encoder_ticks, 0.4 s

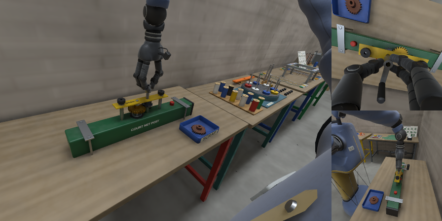R joints 134 34 -125 117 -67 27 66, 680 -179 214, 3 1 -100, -19 98 0, 11, tips 0 -17 175, 15 17 177, -15 17 177. Torso joints 562. Camera 152 163 472, 65 -56 -51, -60 -79 11
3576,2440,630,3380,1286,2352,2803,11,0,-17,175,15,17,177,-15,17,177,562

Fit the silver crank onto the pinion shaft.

3569,2441,629,3383,1289,2342,2806,0,0,8,163,15,-4,168,-15,-4,168,562
